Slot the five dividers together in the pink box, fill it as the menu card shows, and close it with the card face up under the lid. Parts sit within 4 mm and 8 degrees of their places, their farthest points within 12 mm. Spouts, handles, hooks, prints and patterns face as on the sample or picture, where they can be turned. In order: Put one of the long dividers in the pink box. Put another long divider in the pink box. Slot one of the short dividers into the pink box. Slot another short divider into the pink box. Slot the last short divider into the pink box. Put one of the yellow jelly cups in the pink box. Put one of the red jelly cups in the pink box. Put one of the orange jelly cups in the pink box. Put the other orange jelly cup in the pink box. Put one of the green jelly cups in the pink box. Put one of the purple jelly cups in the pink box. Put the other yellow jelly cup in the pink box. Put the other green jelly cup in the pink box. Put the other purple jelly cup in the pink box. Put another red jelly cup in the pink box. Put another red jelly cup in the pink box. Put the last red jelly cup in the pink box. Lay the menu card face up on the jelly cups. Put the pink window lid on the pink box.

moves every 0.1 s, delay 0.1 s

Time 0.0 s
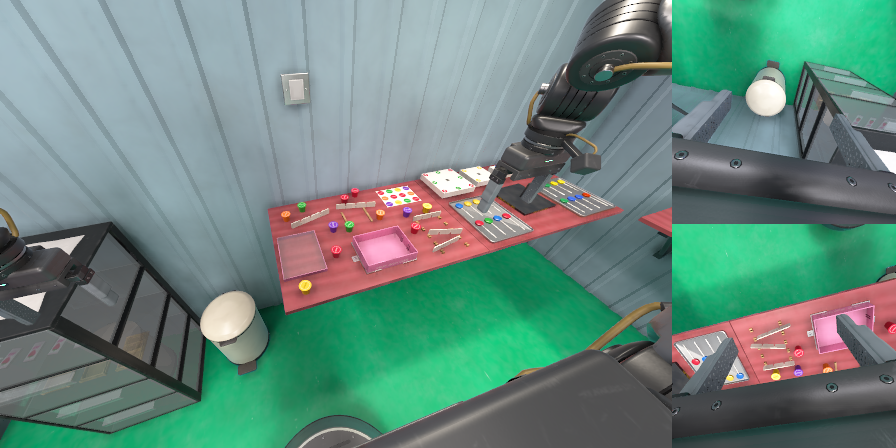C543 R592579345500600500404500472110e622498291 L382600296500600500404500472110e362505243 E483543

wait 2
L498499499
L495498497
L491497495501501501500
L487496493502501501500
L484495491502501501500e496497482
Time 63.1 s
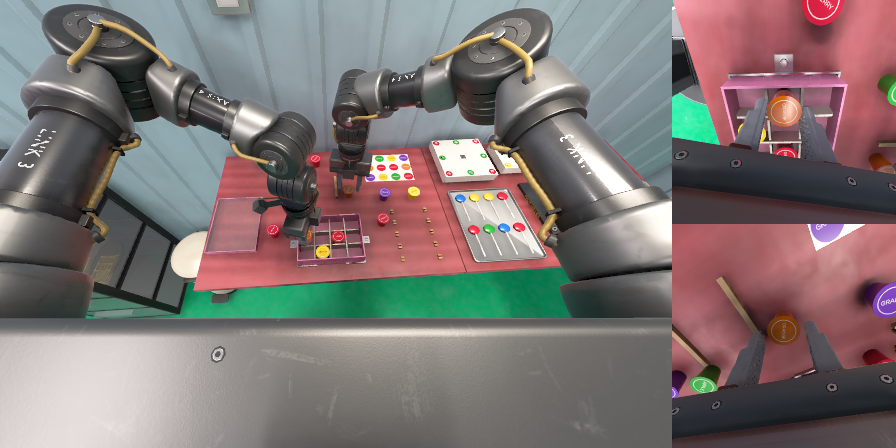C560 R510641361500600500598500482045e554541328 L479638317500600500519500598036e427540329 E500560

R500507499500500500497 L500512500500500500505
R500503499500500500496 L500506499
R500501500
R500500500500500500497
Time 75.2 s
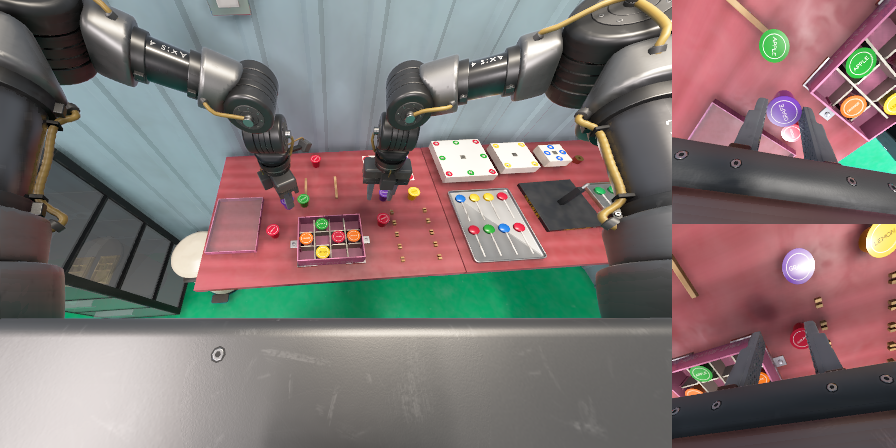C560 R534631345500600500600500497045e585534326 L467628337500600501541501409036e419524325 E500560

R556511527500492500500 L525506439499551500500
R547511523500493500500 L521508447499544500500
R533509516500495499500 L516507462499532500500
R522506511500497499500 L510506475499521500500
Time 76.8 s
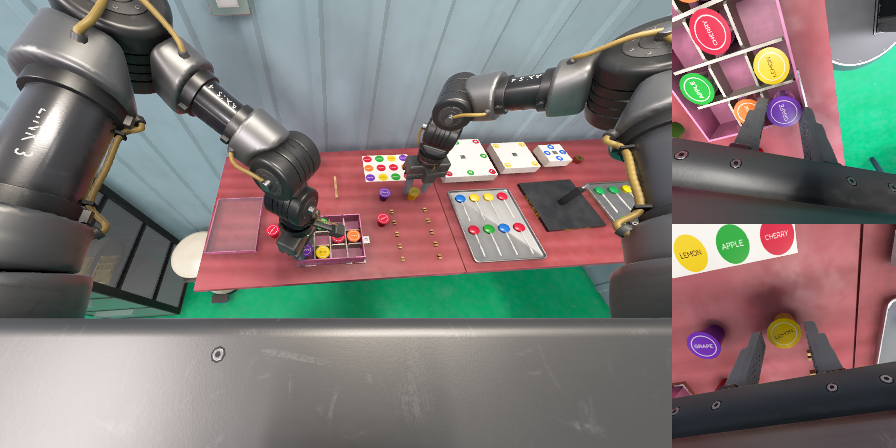C560 R562643359500600500600500510045e599540322 L480638306499600500456500410036e438530327 E500560

hold
R500500500500500500497
R500500500
R500500500500500500497
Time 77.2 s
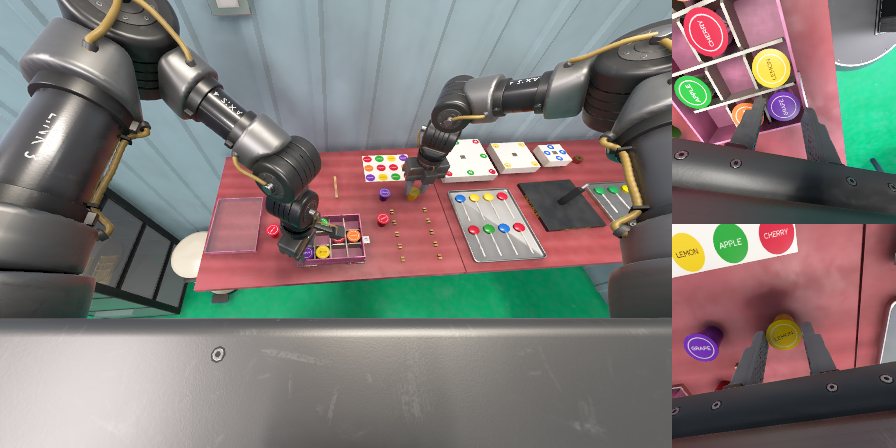C560 R562644359500600500600500510038e599541322 L480640306500600500456500410041e438531328 E500560

R500498500
R500493500 L500498500
R499487500 L499497500
R497478498 L494494502500502500500
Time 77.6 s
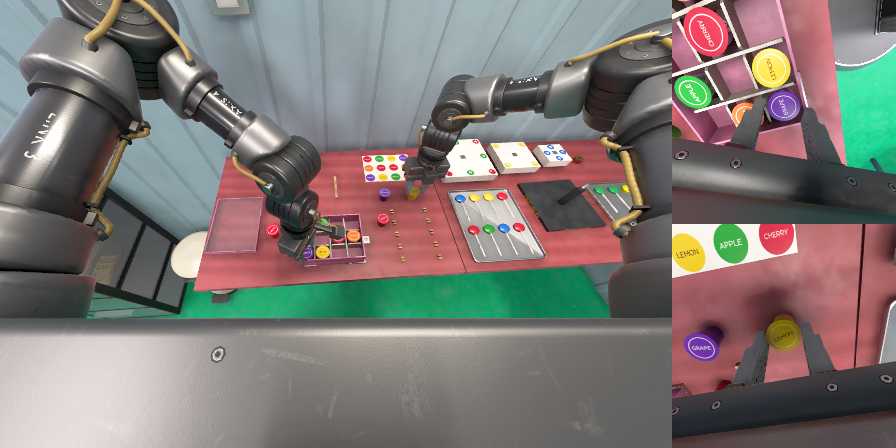C560 R562643359500600500600500510036e599540322 L480640306499600500456500410041e438531328 E500560

R492472496500501500500 L487491505500504500504
R480471491500503500500 L475490510500507500500e472487497
R466475484500505500500 L465493514500509500500e460488496
R451482476500506500500e475487506 L460497517500510499500e451497495
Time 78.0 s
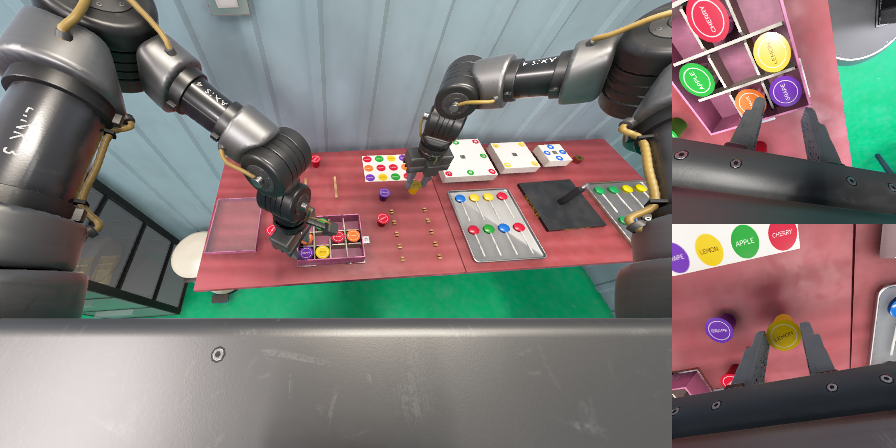C560 R558634357500600500600500508036e598534322 L475637308499600500451500413042e432528327 E500560

R441489472500508500500e466492509 L462502516500510499500e448510495
R435495469499509500500e457497511 L470504513500507500500e459513496
R434498468499509500500 L481504508500505500500
R434501468500509500500 L492502504
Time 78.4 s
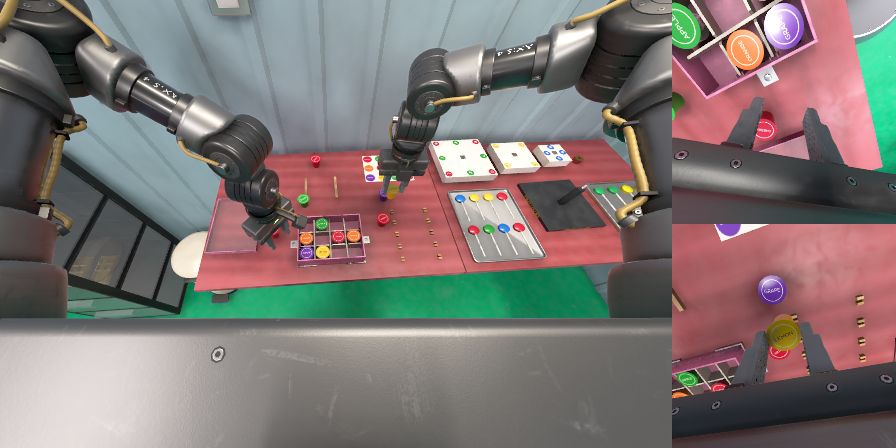C560 R537628347500600500600500498036e587531325 L461637314500600500441500420045e414530325 E500560

R436504468500509500500
R440507470500508500500
R449507475500507500500
R462506482500505501500
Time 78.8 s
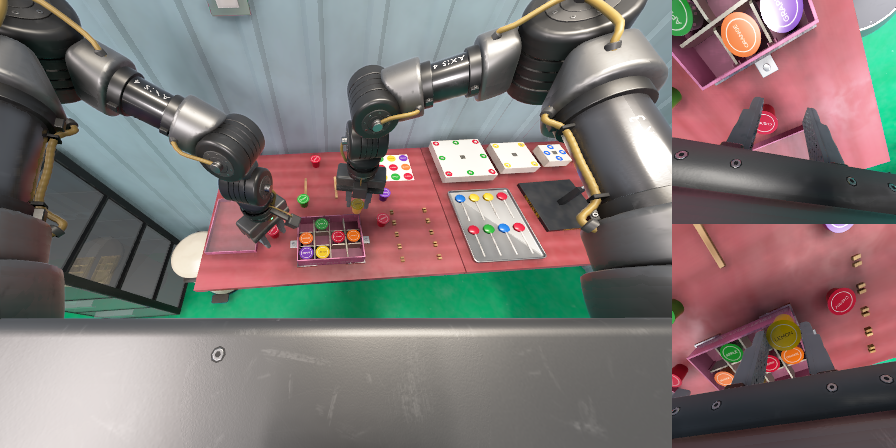C560 R512630335500600500599500486036e566534328 L459637315500600500439500421045e411530325 E500560

R477504489500503501500
R490502495
R497501498500501500500
hold
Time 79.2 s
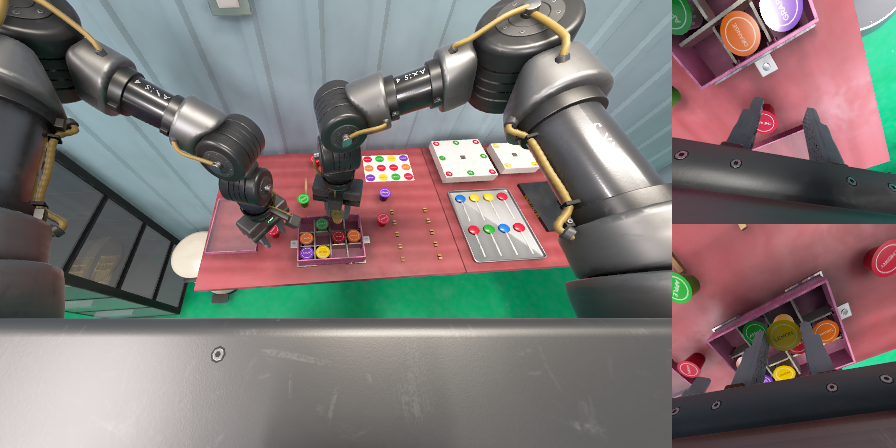C560 R501632330500600500598500481036e556537328 L459638315500600500439500421045e411530325 E500560

hold
hold
R500507500
R500514500
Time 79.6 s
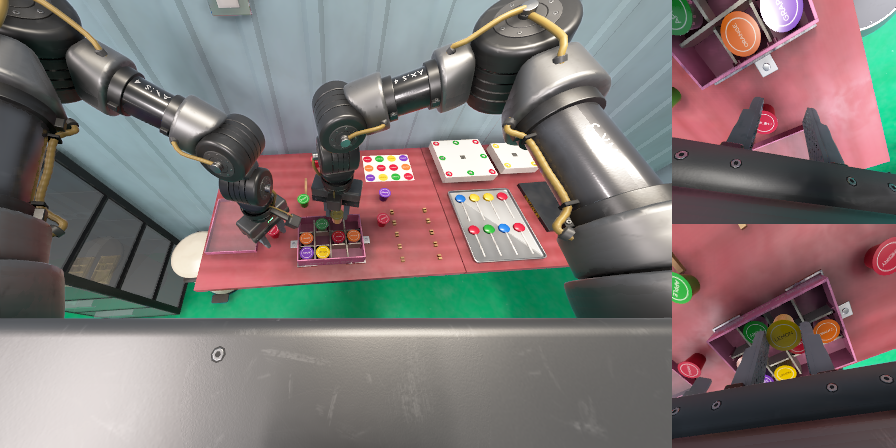C560 R500632330500600500598500480036e556537328 L459638315500600500439500421045e411530325 E500560

R500520500e496512501
R500520500
R500517500
R500512499500500500505
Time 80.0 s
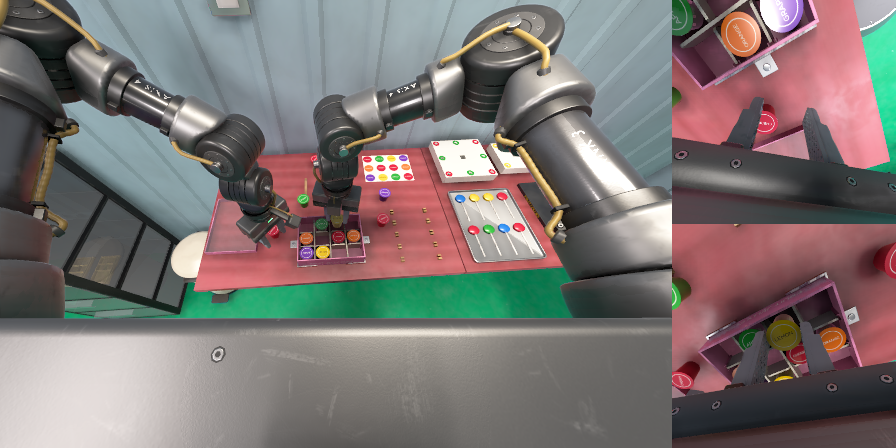C560 R500638330500600500598500480036e554541328 L459638315500600500439500421045e411530325 E500560

hold
R500502500
hold
R500500500
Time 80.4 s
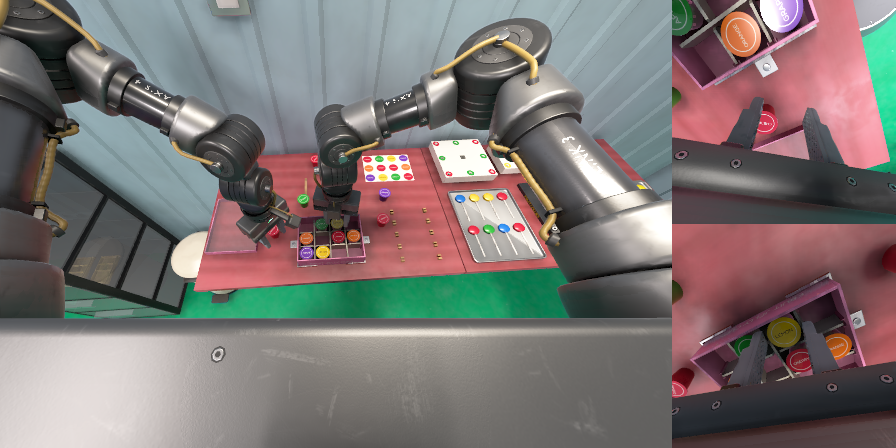C560 R500642330500600500598500480041e554543329 L459638315500600500439500421045e411531325 E500560

R501498500
R501495500 L500499501
R505491503500504500500 L502498506
R511487508500508500504 L506496513
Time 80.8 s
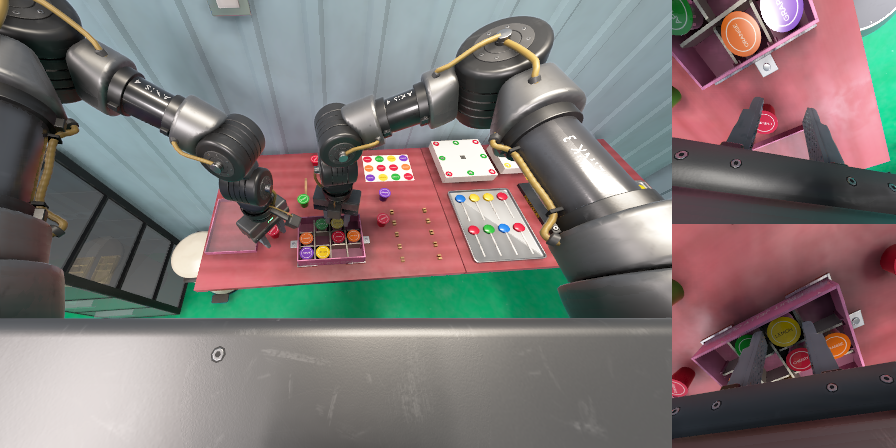C560 R501640330500600500598500480041e554543329 L459637316500600500439500421045e411530325 E500560

R521486516500515500500 L512494526
R531486523500522501500 L517493539
R541490531500529501500 L523495553
R548494536500533500500 L526498559
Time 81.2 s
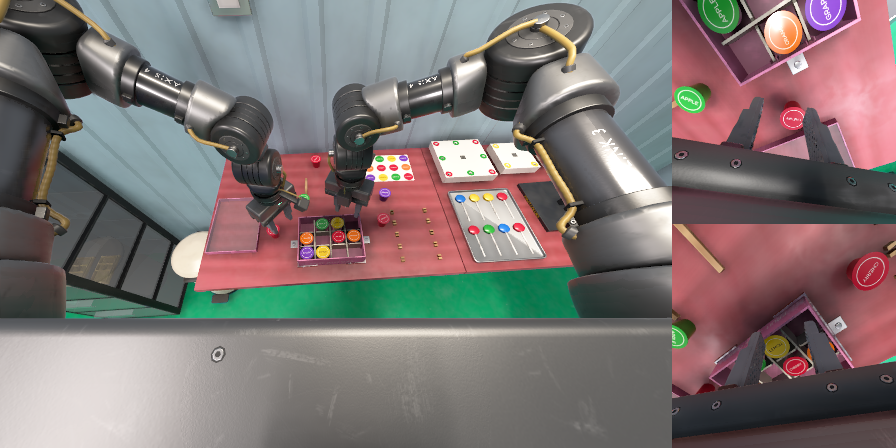C560 R510635337500600500591500458045e562540329 L464635327500600500439500421045e414529325 E500560

R551499538500536500500 L525502557e532504506
R549503536500535500500 L521506548500500500500
R544506532500532500500e529504496 L514507535
R535507526500526500500e519505497 L509505522
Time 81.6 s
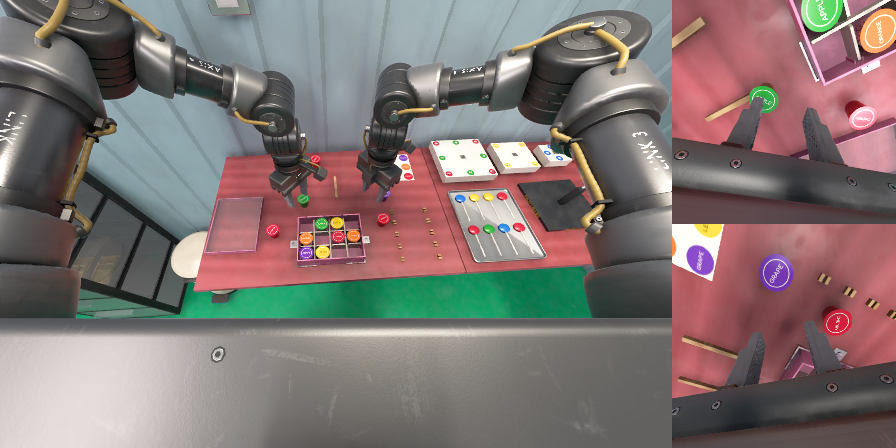C560 R529635351499600500562500421045e578541328 L473636348500600499439499421045e425531327 E500560

R525506519500518499500 L504502510
R515504511500511499500 L501501503
R507502505500505500500
hold
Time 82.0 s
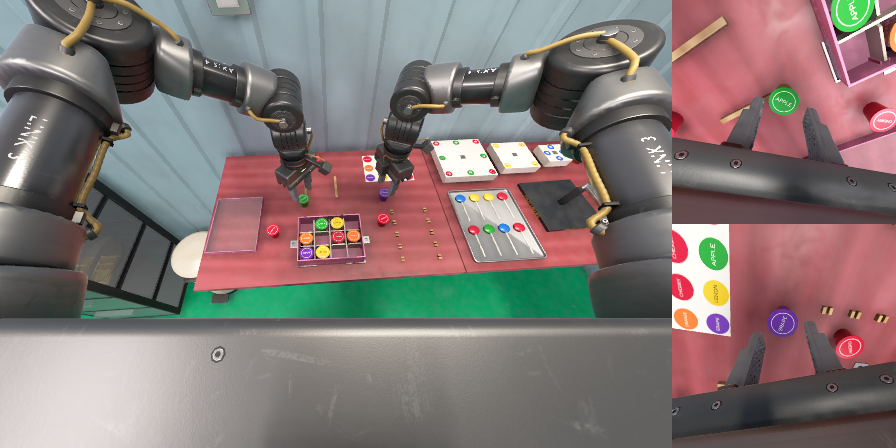C560 R538637358500600500542500409045e584543327 L475637352500600500439500421045e429533328 E500560

hold
hold
L500508500500501500500
L500515500500502500500
L500518499
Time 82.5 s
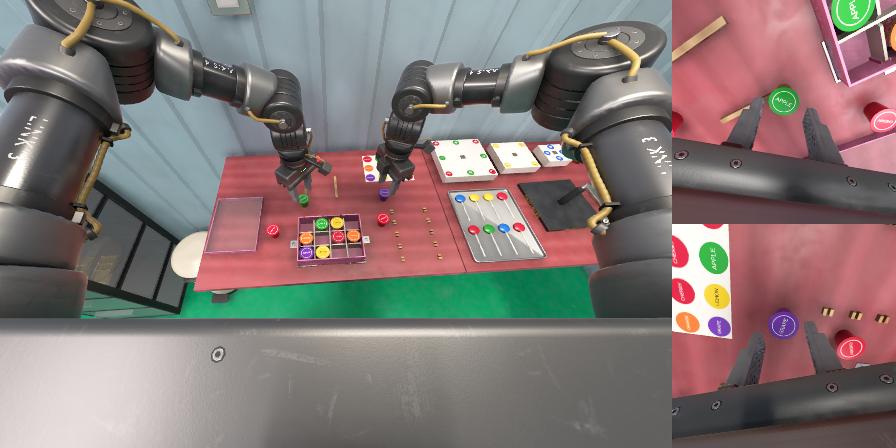C560 R538637358500600500541500409045e585543327 L474638352500600500439500421045e429533328 E500560

L500513500500501500497
L500507500500500500496
hold
L500500500501500500497
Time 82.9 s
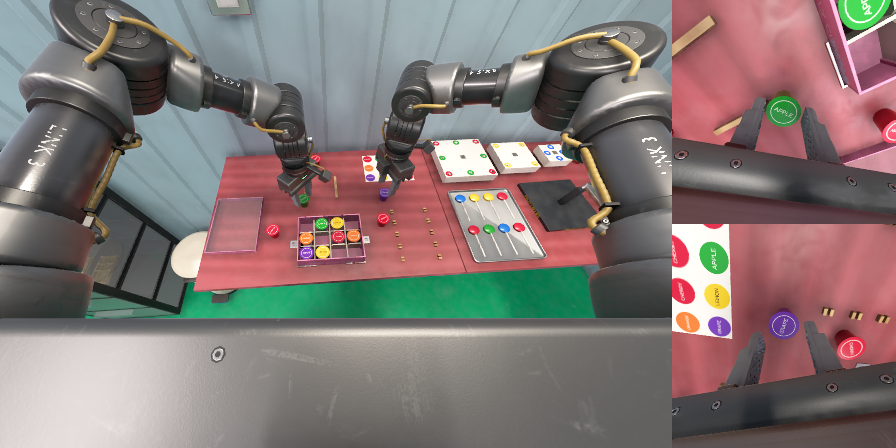C560 R538637358500600500542500409045e585543327 L474644352500600499437500422041e430538329 E500560

hold
L500500500500500500497
hold
hold
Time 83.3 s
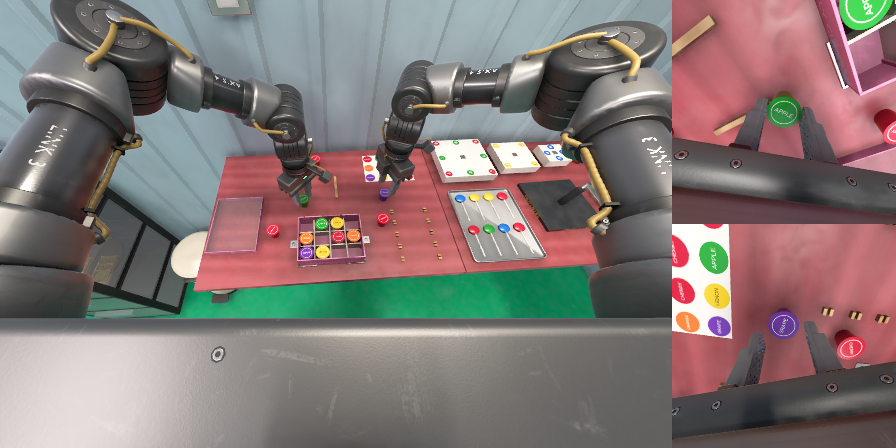C560 R538637358500600500542500409045e585543327 L474644352500600500437500422036e430538329 E500560

L500499500
L500493500
L500486499
L501478498500497500500
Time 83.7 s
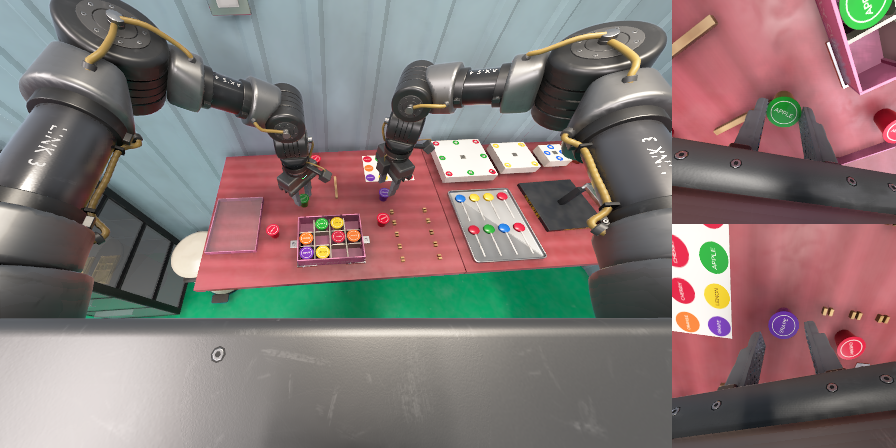C560 R538637358500600500542500409045e585543327 L474643352500600500437500422036e430537329 E500560

L502473496500493500500
L506473490500483500500
L510477483500472500500
L515484475500460501500
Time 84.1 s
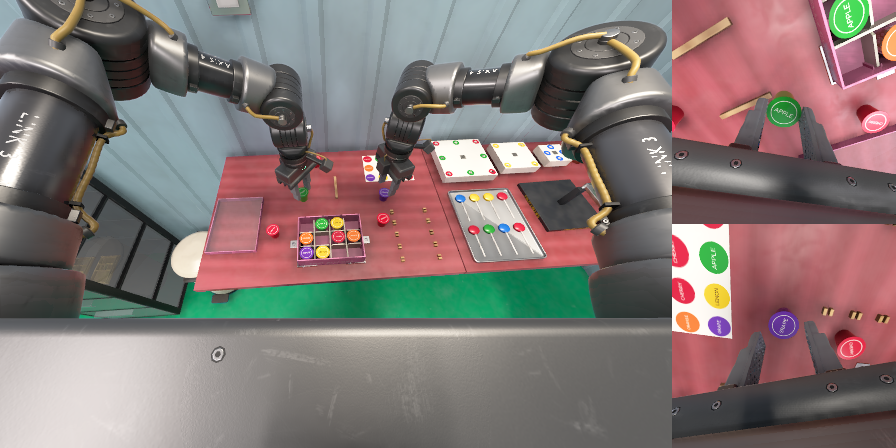C560 R538637358500600500542500409045e585543327 L476634350500600500446500416036e428531328 E500560

L518490470500451501500
L521494466500445500500
L521496466500444500500e509507502
R500500500 L521497466500443500500e513507502
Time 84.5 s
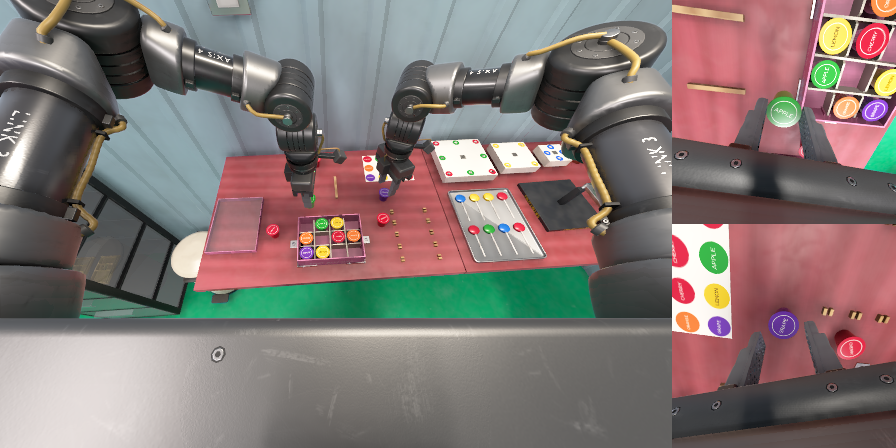C560 R538637358500600500542500409045e585543327 L482629339500600500505500400036e429531328 E500560

L521499466499444500500e515509502
L521501466500443500500e519504501
L521503466500443500500e523500500
L521504466500442500500e524502500
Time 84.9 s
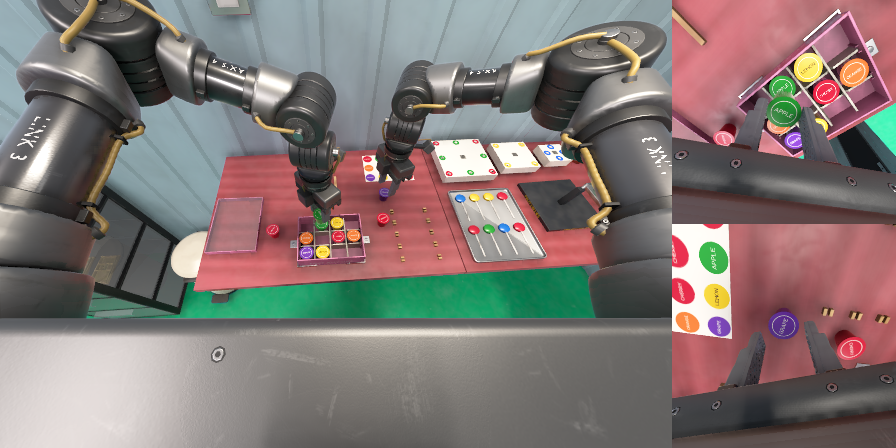C560 R538637358500600500542500409045e585543327 L490628326500600500572500431036e435534328 E500560

L521505467500444500500e525509500
L519506469500448500500e527503498
L516506474500455500500e525499497
L512504481500467500500e518500498
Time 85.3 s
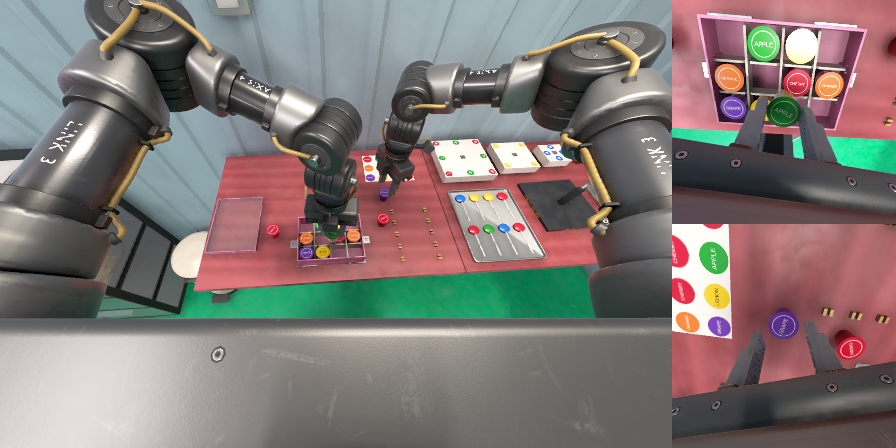C560 R538637358500600500542500409045e585543327 L498630313500600500600500499036e445535328 E500560

L508503487500479500500e511502499
L503501494500490500500
L501501498
hold
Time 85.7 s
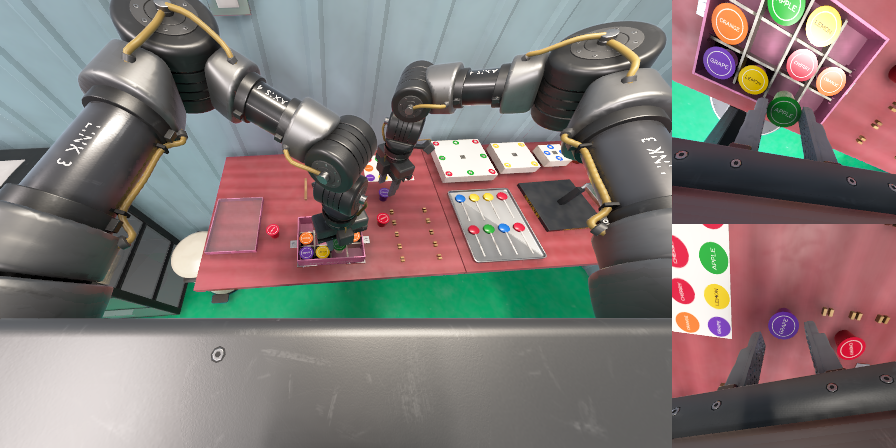C560 R538637358500600500542500409045e585543327 L502632307500600500595500532036e451535327 E500560

L500500500
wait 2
R499506500500501500500 L500507500
R499511500500502499500 L500514500
R499514499 L500520500
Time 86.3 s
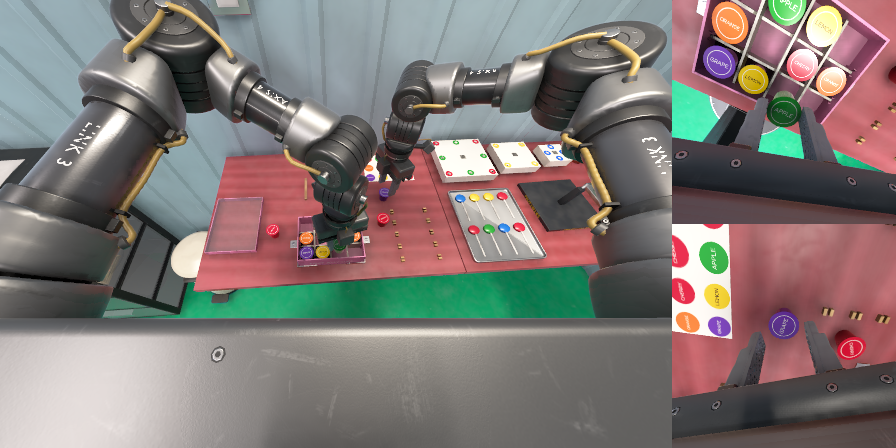C560 R538638358500600500541500409045e585543327 L502632308500600500595500532036e451536327 E500560

R500512500 L500520501
R500510500 L500517501
R500507500501500500497 L500512499500500500505
R500504500
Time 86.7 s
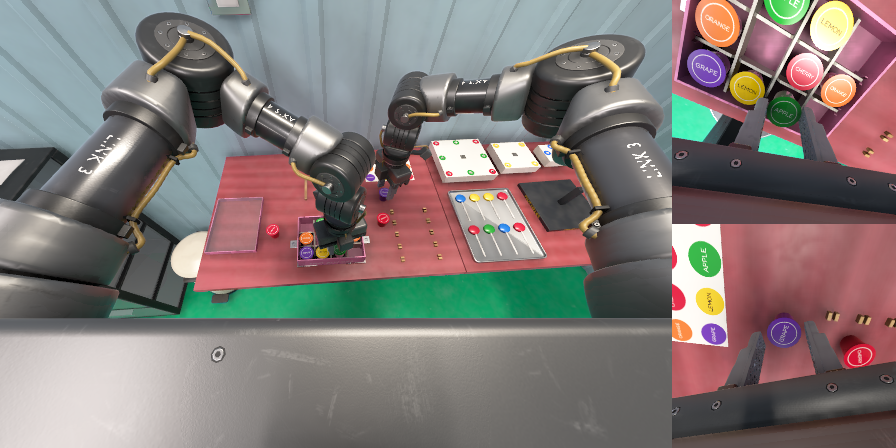C560 R538643358500600500540500408045e583547327 L502640308500600500595500532036e452542328 E500560

hold
R500500499500500500497 L500500500
hold
R500499500500500500497
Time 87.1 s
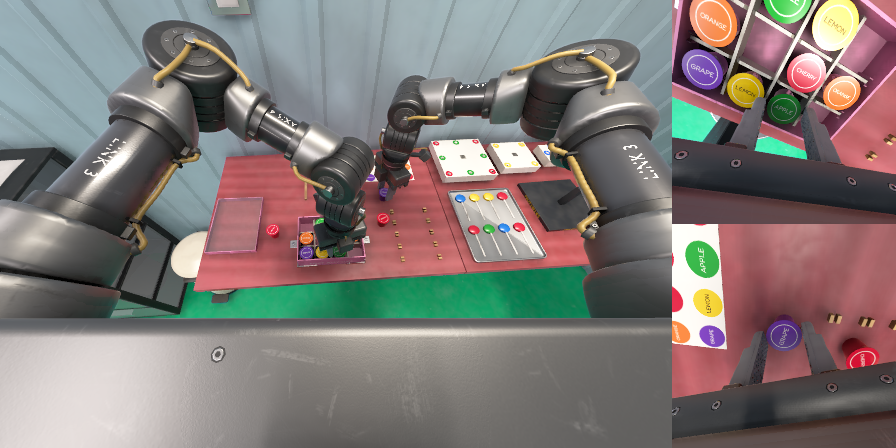C560 R538644358500600501540500408039e583548327 L502641308500600500595500532041e452544328 E500560

hold
hold
R500499500
R500494500 L499498500
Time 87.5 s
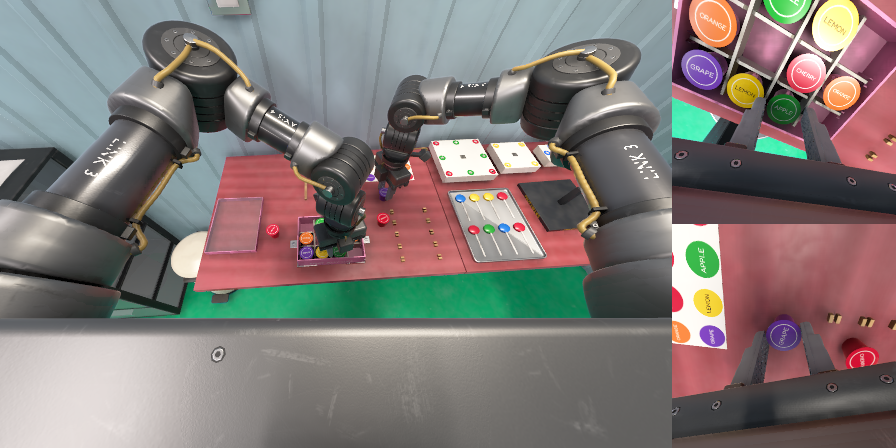C560 R538644358500600501540500408036e584548327 L502641308500600500595500532041e452544328 E500560

R499487499 L498495500
R497478497 L493491502
R494472493500499500500 L486487505500501500504
R485470485500497500500e496478499 L473485510
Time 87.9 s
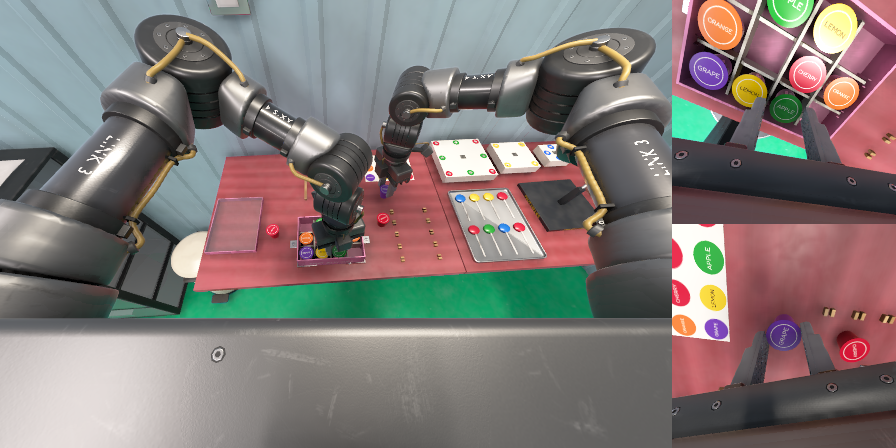C560 R537638357500600501540500408036e584545327 L500639308500600500595500532041e451542328 E500560

R474474474500495500500e489471499 L461486514500502500500
R462483462499493500500e479477501 L449490517500503500500
R455492454499491500500e472489503 L441494520500503500500
R455501454499491500500e469500504 L438499521500503500500
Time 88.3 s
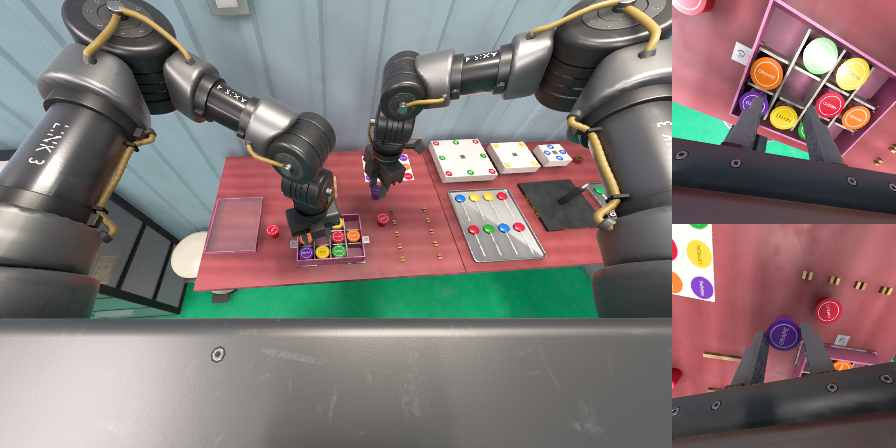C560 R527629346500600500547500412036e580535327 L484634314500600500596500529045e436537329 E500560

R461506459500492500500 L440503521499503500500
R472507470500494500500 L446506519500503500500
R482505481 L455507517500503500500
R492503491 L468507511
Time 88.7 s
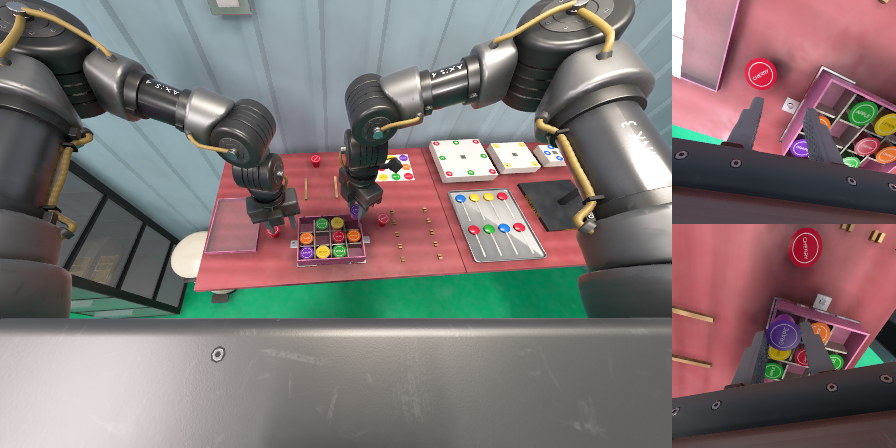C560 R513631332500600501555500417036e569536328 L462635322501600500597499525045e411537326 E500560

L480505507
L491503503
hold
R500500500500499500500
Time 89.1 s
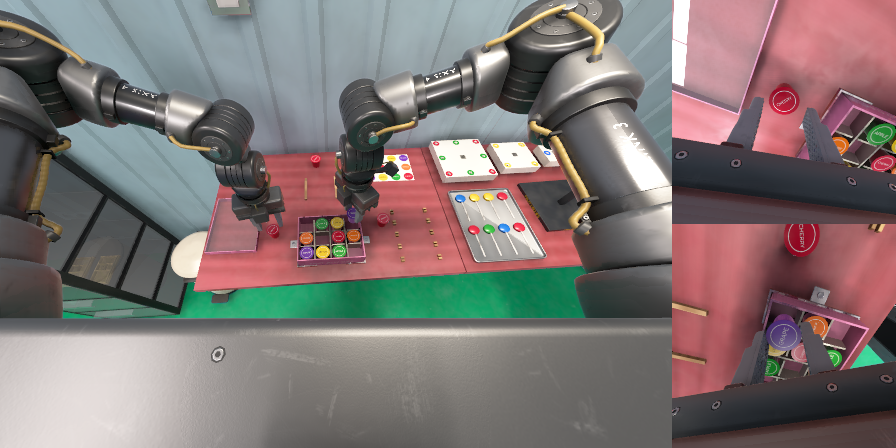C560 R511631330500600501555500417036e566537328 L454637325500600500597500524045e401538323 E500560

hold
hold
hold
R500504500 L500505500500501500500e503501501
R500509500 L500511500
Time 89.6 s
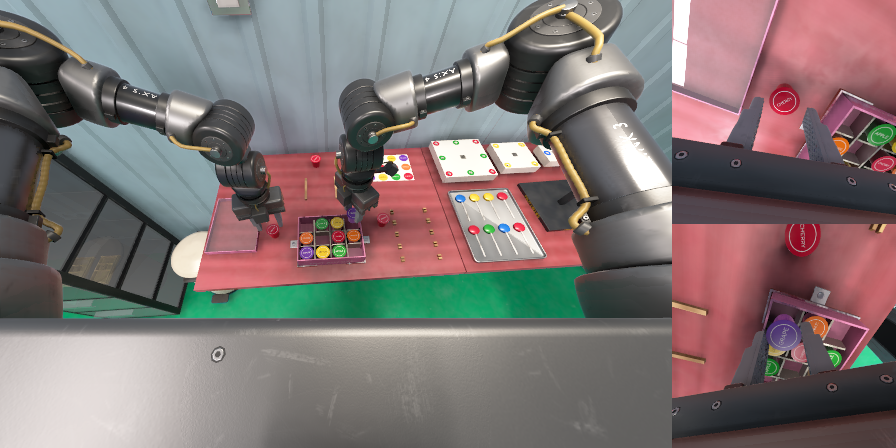C560 R511632330500600501556500417036e566537328 L454637325500600500597500524045e401538323 E500560

R500515500 L500514500
R500518501 L501512500
R500516500 L500509500
R500512499500500500505 L500507500500500500497
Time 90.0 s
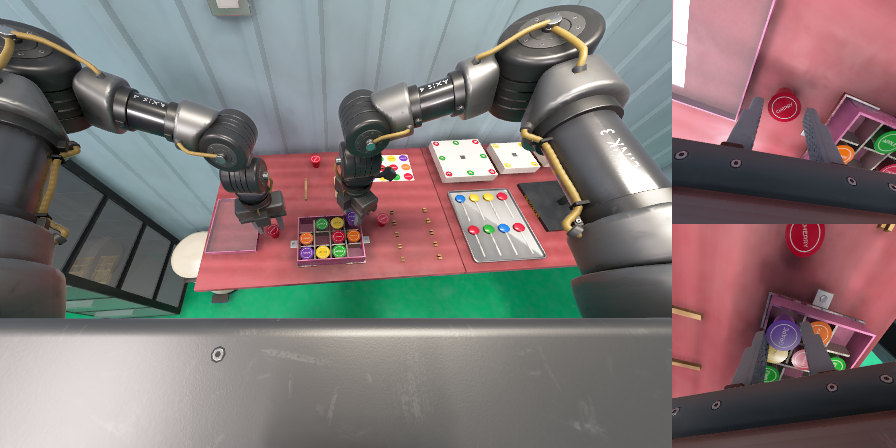C560 R511637331500600500556500417036e566541329 L455642325500600500597500523045e402541324 E500560

R500506500 L500504500
L500501500500500500496
hold
L500500500500500500497
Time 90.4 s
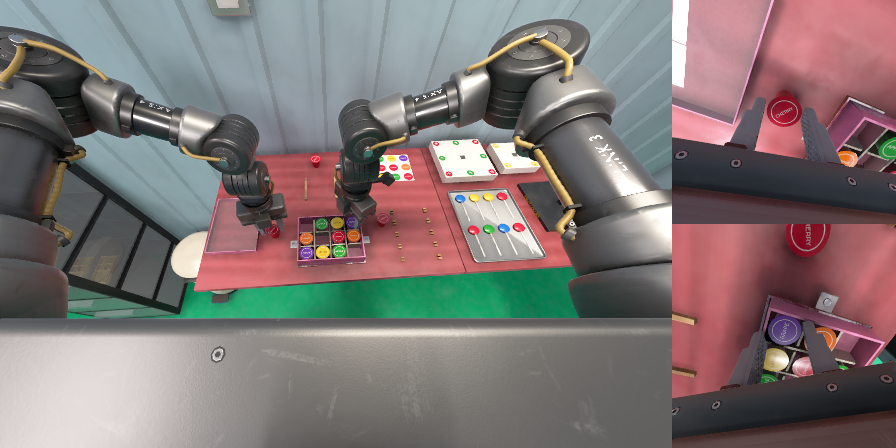C560 R511640331500600500556500417041e565544329 L455644325500600500597500523041e402543324 E500560

hold
L500499500500500500497
R500499500 L500493500
R501497500500501500500 L501486500
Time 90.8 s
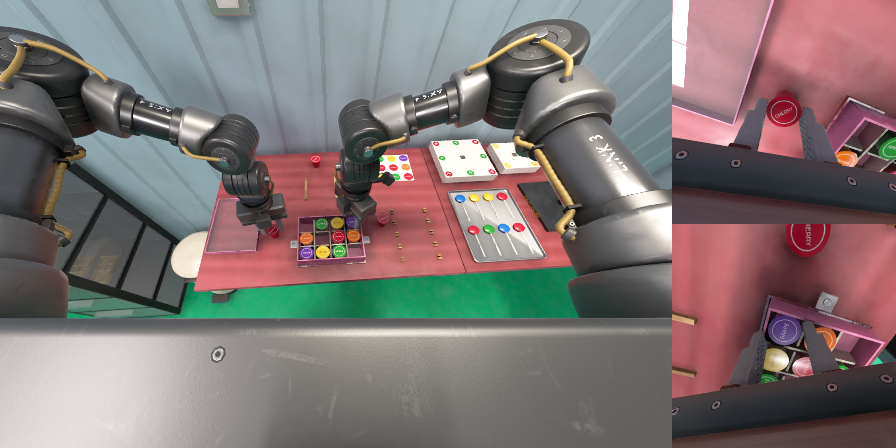C560 R511640330500600500556500417041e565544329 L454644325500600500597500523036e402543324 E500560

R507493501500503500500 L504478499500502500500
R515491502500506500504 L508473497500506500500
R527491504500511501500 L521471496500515500500
R538492505500516501500 L534474494500526500500e532477506
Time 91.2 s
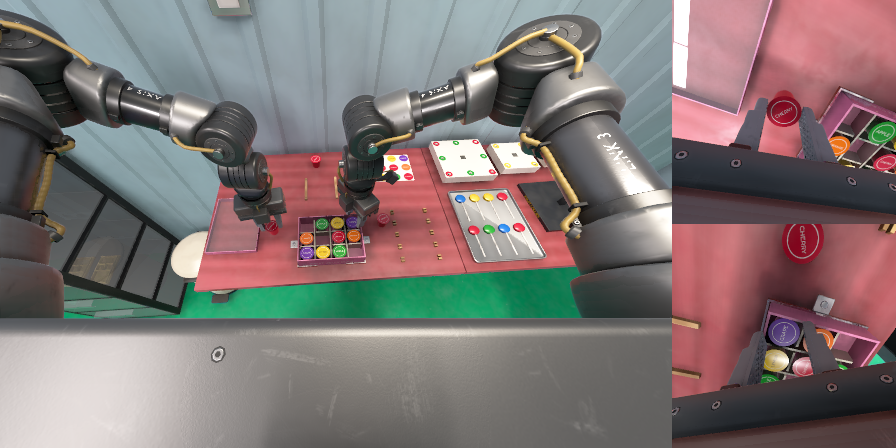C560 R514638331501600500553500415041e568542329 L456637324500600500598500520036e403538324 E500560

R544497507500518500500 L550483491500538500500e550484510
R542502507500517500500 L560493489500545500500e561490511
R532504505499513500500 L560501488500546500500
R520503503499509500500 L552505490500540500500
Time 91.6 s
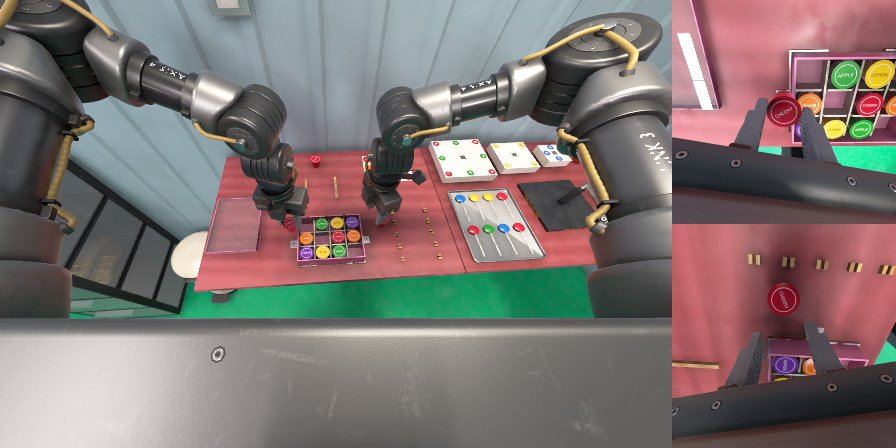C560 R529637333500600501533501406045e583542327 L473630321500600500597500474036e420531327 E500560

R509502501 L537506492500529500500
L523505495500519500500
L510503498500509499500
hold
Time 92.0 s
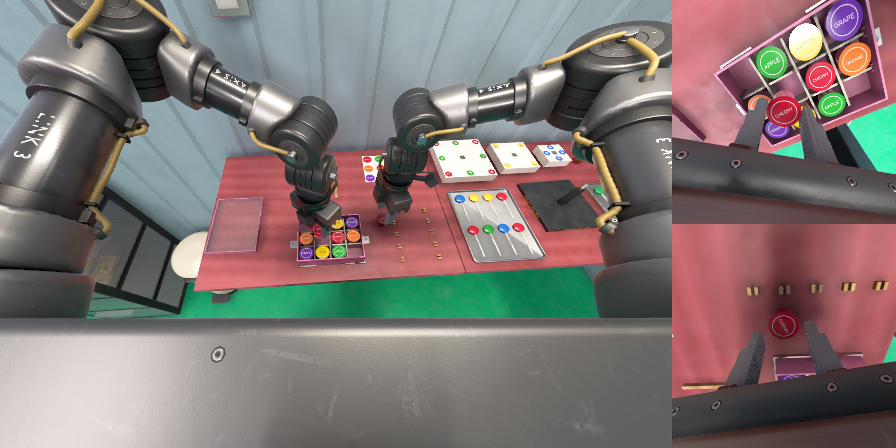C560 R534638334500600500525500403045e588543326 L489632318499600500577500436036e437532328 E500560

hold
hold
hold
R500505500 L500509500
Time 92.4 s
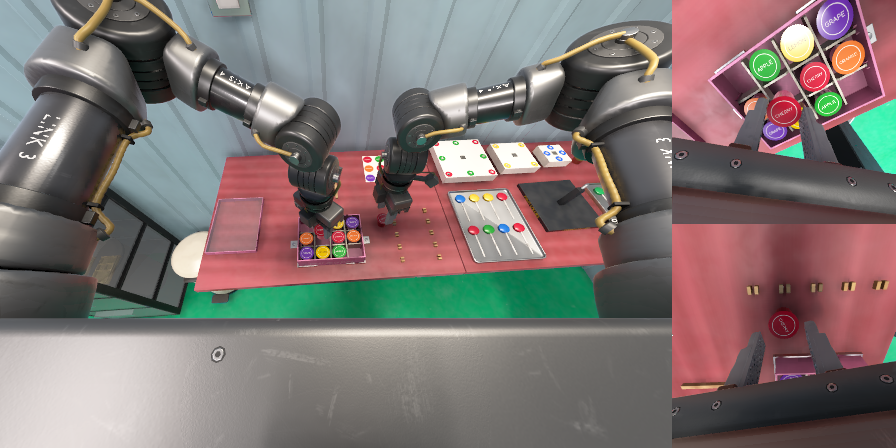C560 R534638334500600500525500403045e589543326 L490632318500600500575500434036e438533328 E500560

R500511500 L500519500
R500514500e497507501 L500524500
R500513500 L501522501
R499509500 L500517500
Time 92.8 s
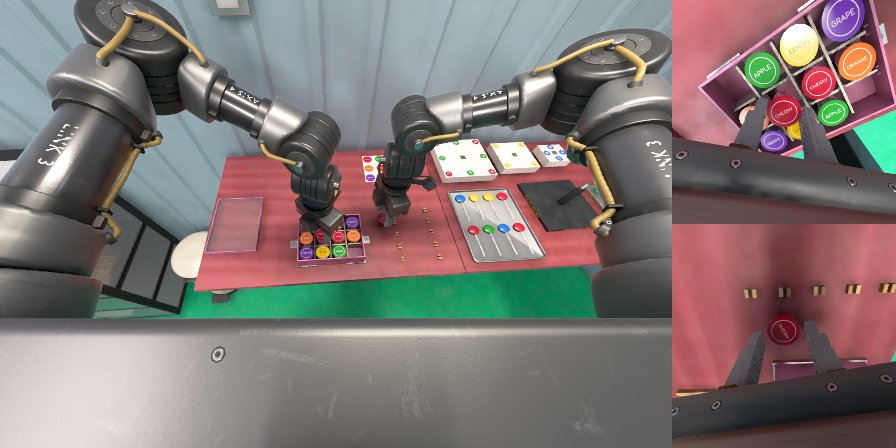C560 R534641334500600500525500403045e588544326 L490638318500600499575500434036e439537329 E500560

R500507499501500500497 L500512500500500500505
R500504500501500500496 L500506499
hold
R499500500500500500497 L500500500
